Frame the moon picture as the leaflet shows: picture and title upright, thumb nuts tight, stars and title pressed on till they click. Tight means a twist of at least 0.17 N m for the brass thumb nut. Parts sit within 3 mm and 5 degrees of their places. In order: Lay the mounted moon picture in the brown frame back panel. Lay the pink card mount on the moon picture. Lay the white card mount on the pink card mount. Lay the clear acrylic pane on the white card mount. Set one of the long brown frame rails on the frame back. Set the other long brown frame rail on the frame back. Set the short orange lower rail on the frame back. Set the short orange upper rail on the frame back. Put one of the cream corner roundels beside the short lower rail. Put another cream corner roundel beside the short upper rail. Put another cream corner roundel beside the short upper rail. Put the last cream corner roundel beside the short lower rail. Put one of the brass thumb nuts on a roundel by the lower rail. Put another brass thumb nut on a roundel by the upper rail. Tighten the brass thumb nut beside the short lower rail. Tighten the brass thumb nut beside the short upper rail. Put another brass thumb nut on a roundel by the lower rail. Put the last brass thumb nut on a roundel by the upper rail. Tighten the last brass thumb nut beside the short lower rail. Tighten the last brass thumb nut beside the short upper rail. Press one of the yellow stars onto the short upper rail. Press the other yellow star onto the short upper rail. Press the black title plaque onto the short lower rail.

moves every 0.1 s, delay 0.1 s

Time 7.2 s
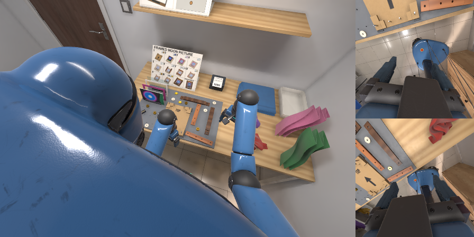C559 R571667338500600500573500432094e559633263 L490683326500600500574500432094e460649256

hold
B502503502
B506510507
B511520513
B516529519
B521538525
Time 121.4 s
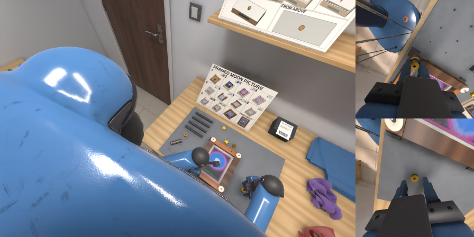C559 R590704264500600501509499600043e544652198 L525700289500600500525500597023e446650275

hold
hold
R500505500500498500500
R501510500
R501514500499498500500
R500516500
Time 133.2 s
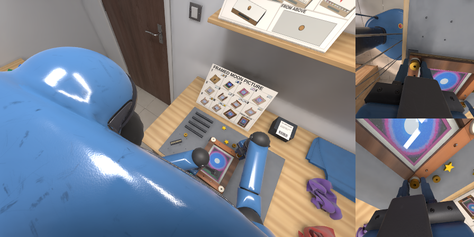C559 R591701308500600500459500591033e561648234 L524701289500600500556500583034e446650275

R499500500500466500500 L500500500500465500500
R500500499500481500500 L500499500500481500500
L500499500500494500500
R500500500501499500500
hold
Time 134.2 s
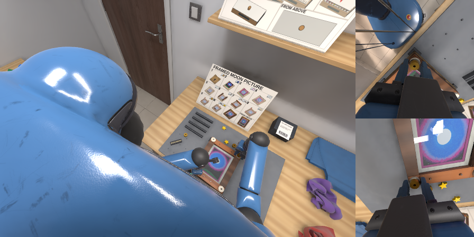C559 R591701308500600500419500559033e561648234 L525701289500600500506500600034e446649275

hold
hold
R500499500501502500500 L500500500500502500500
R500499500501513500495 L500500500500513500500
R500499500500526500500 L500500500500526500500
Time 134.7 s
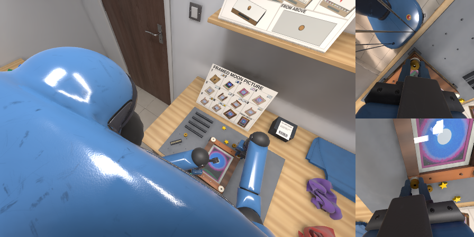C559 R591701308500600500420500560023e561648234 L525701289500600500508500600024e446649275

R500499500500539500500 L500500500500539500500
R500499500500549500500 L500500500500548500500
R500499500500552500500 L500500500500552500500
R500499500500553500500 L500500500500554500500
R500499500500554500500 L500500500500554500500
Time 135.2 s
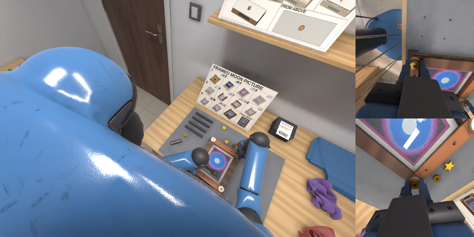C559 R591701308500600500483500598023e561648234 L525701289500600500574500568024e446649275

R500499500500554500500 L500500500500554500500
R500499500500554500500 L500500500500554500500
R500499500500554500500 L500500500500554500500
R500499500500554500500 L500500500500554499500
R500499500500554500500 L500500500500554499500
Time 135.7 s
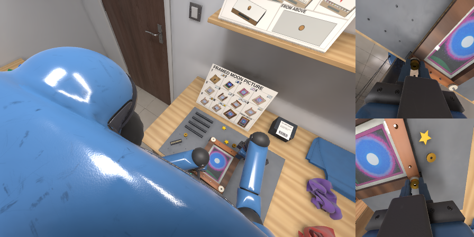C559 R591701308500600500575500566023e561648234 L524701289500600500596500472024e446650275

R500499500500554500500 L500500500500554500500
R500499500500554500500 L500500500500554500500
R500499500500553500500 L500500500500554500500
R500499500500553500500 L500500500500553500500
R500499500500554500500 L500500500500553499500
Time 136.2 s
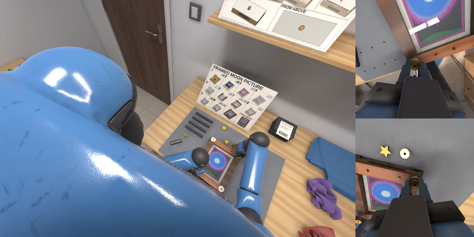C559 R591701308500600500595500470023e561648234 L524701289500600500525500403024e446650275

R500499500500554500500 L500500500500554499500
R500499500500554500500 L500500500500554500500
R499499500500554500500 L500500500501554500500
R499499500500554500500 L500500500501554500500
R499499500500554500500 L500500500500554500500
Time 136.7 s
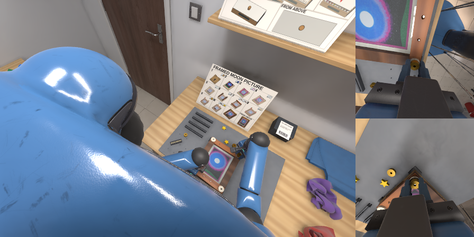C559 R591701308500600500524500403023e561648234 L524701289500600500431500428024e446649275

R499499500500553500500 L500500499500554500500
R499499500500554500500 L500500499500554500500
R499499500500554500500 L500500499500554500500
R500499500500554500500 L500500500500554500500
R500499500500553500500 L500500500500553500500
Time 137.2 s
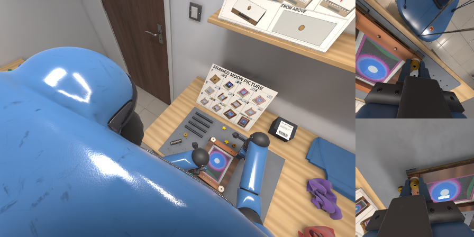C559 R591701308500600500429500429023e561648234 L524701289500600500402500522024e446649275

R500499500500552500500 L500500500500552500500
R499499500500545500500 L500500500500545500500
R500499500500534500500 L500500500500534500500
R500499500500519500500 L500500500500519500500
hold
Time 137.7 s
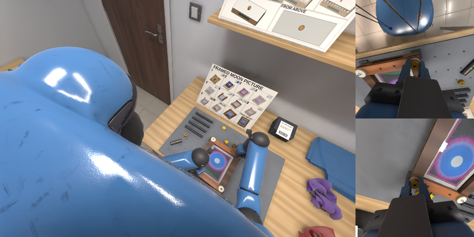C559 R591701308500600500400500508023e561648234 L524701289500600500454500589024e446649275

R500499500500501500500 L500500500500501500500
hold
R500499500500500500515 L500500500500500500514
R500499500500500500511 L500500500500500500509
hold
hold
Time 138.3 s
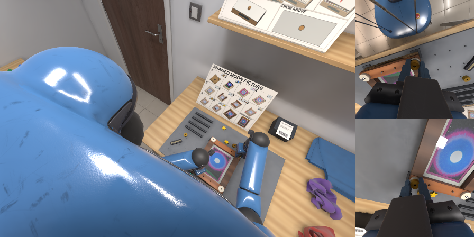C559 R591701308500600500401500514023e561648234 L525701289500600500459500591029e446649275

hold
hold
R499500500500498500500 L500500499500498500500
R499500500500487500500 L500500499500487500500
R500500500500475500500 L499499500500475500500
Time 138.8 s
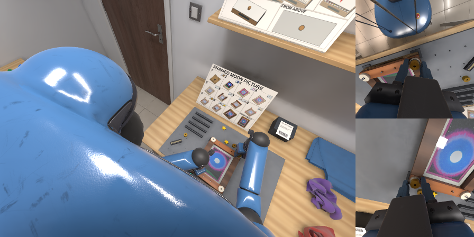C559 R591701308500600500401500513034e561648234 L525701289500600500458500591033e446649275

R500500499500461500500 L499499500500461500500
R500500499500451500500 L500500500500451500500
R500500500500447500500 L500500500500447500500
R500499500500446500500 L500500500500446500500
R500499500500447500500 L500500500500447500500
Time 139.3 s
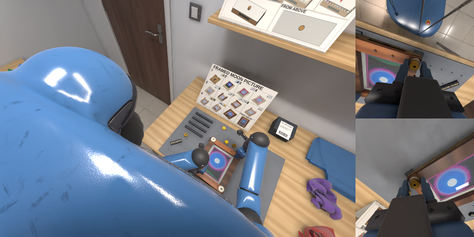C559 R591701308500600500419500441034e561648234 L524701289500600500407500537033e446649275

R500500500500447500500 L500500500500447500500
R500500500500446500500 L500499500500446500500
R500500500500446500500 L500499500500446500500
R500500500500446500500 L500500500500446500500
R500500500499446500500 L500500500500446500500
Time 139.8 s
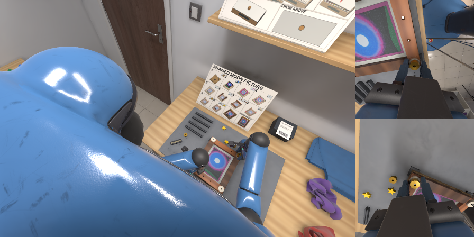C559 R591701308500600500508500400034e561648234 L524701289500600500420500441033e446649275

R500499500499446500500 L500500500500446500500
R500499500500446500500 L500500500500446500500
R500500500500447500500 L500500500500447500500
R500500500500447500500 L500499499500447500500
R500499500500446500500 L500499499500446500500
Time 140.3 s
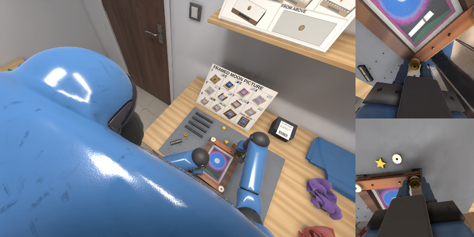C559 R591701308500600500589500455034e561648234 L525701289500600500509500400033e446650275

R500499500500446500500 L500500500500446500500
R500500499500446500500 L500500500500446499500
R500500500500446500500 L500500500500446499500
R500500500500447500500 L499500500499447500500
R500500500500447500500 L500500500499447500500
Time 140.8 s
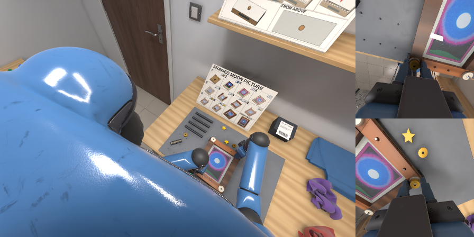C559 R591701308500600500585500553034e561648234 L525701289500600500590500456033e446649275

R500500500500446500500 L500500500500446500500
R500500500500446500500 L500500500500446500500
R500499500500446500500 L500499500500446500500
R500499500500447500500 L500499500500446500500
R500500500500447500500 L500500500500447500500
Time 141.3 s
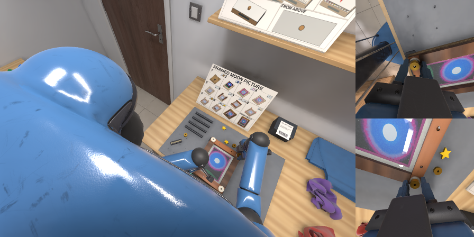C559 R591701308500600500499500600034e561648234 L524701289500600500584500554033e446649275

R500500500500448500500 L500500499500448500500
R500500500500455500500 L500500499500455500500
R500499500500465500500 L500500500500466500500
R500499500500481500500 L500500500500481500500
R500500500500494500500
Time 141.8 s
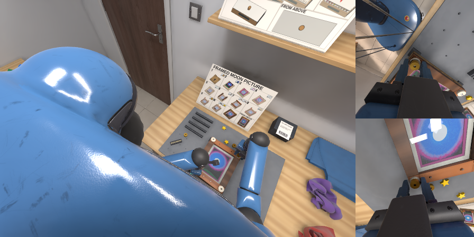C559 R591701308500600500423500563034e561648234 L524701289500600500513500599033e446649275

hold
hold
R500499500500500500484 L500499500500500500485
hold
hold
hold
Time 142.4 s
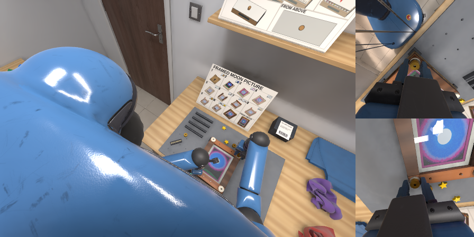C559 R591701308500600500419500559028e561648234 L525701289500600500507500600033e446649275

hold
hold
R499500500500502500500 L500500500500502500494
R500500500500513500500 L500500500500513500500
R500500500500526500500 L500500500500526500500
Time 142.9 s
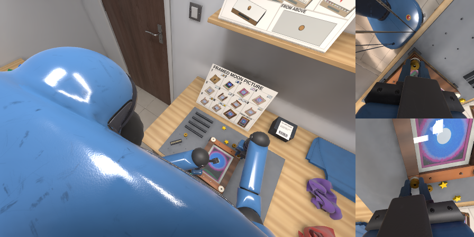C559 R591701308500600500421500562024e561648234 L525701289500600500511500599023e446649275

R500500500500539500500 L500500500500539500500
R500500500500548500500 L500500500500548500500
R500500500500553500500 L499500500500553500500
R500500500500554500500 L499500500500554500500
R500500500500554500500 L499500500500553500500
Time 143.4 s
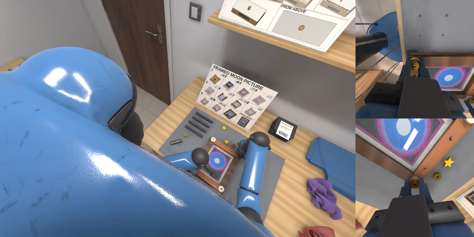C559 R591701308500600500493500600024e561648234 L524701289500600500581500559023e446649275

R500500500500554500500 L500500500500553500500
R500500500500554500500 L500500500500554500500
R500500500500553500500 L500500500500554500500
R500500500500554500500 L500500500500554500500
R499500500500554500500 L500500500500554500500
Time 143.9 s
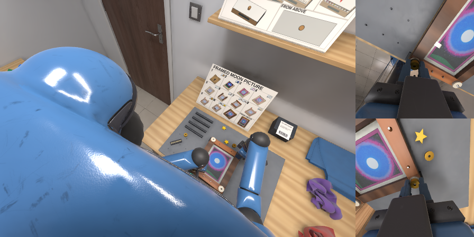C559 R591701308500600500581500558024e561648234 L525701289500600500593500462023e446649275

R500500500500554500500 L500500500500554500500
R500500500500554500500 L500500500500554500500
R500500500500554500500 L500500500500554500500
R500500500500554500500 L500500500500554500500
R499500500500553500500 L500500500500554499500
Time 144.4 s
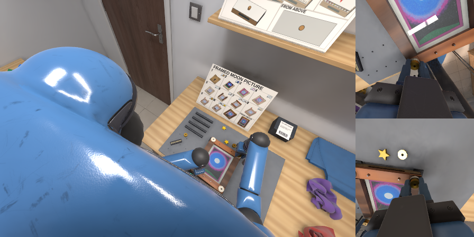C559 R591701308500600500592500460024e561648234 L525701289500600500515500401023e446650275

R499500500499553500500 L500500500500554499500
R500500500500554500500 L500500500500553500500
R500500500500554500500 L500500500501554500500
R500500500500554500500 L500500500500554500500
R500500500500554500500 L500500500500554500500
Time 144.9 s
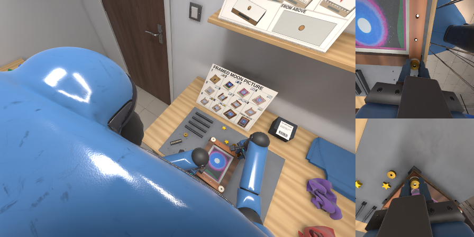C559 R591701308500600500514500401024e561648234 L525701289500600500424500436023e446649275

R500500500500554500500 L500500500500554500500
R500500500500554500500 L500500500500554500500
R500500500500553500500 L500500500500553500500
R500500500500553500500 L500500500500553499500
R500500500500554500500 L500500500500554499500
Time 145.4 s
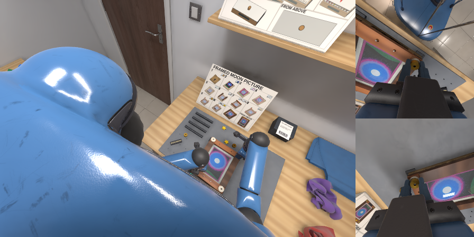C559 R591701308500600500423500436024e561648234 L525701289500600500405500531023e446650275

R500500500500553500500 L500500500500553500500
R500500500500545500500 L500500500500545500500
R500500500500534500500 L500500500500534500500
R500500500500519500500 L500500500500519500500
hold
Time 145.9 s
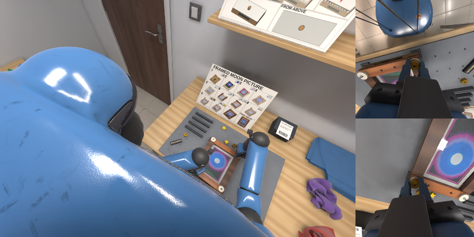C559 R591701308500600500401500512024e561648234 L525701289500600500457500590023e446650275

R500500500500501500500 L500500500500501500500
hold
R500500500500500500514 L500500500500500500515
R500500500500500500509 L500500500500500500510
hold
hold
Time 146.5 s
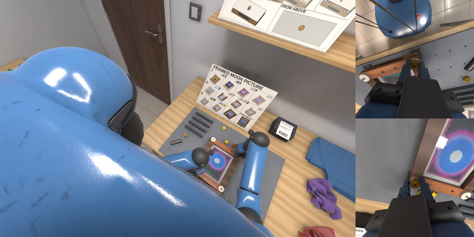C559 R591701308500600500401500514036e561648234 L525701289500600500460500591030e446650275

hold
hold
R499499499500498500500 L500500500500498500500
R499500499500488500500 L500500500500487500500
R500500500500475500500 L500499500500475500500
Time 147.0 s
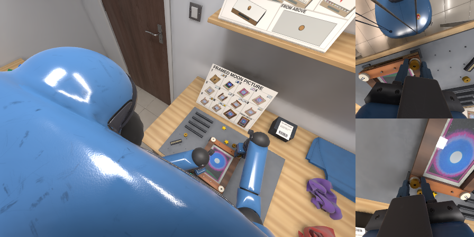C559 R591701308500600500401500511033e561648234 L525702289500600500456500590033e446650275

R500500500500461500500 L500499500500461500500
R500500500500451500500 L499500500500451500500
R500500500500447500500 L499500500500447500500
R500499500500446500500 L500500500500447500500
R500499500500447500500 L500500499500447500500
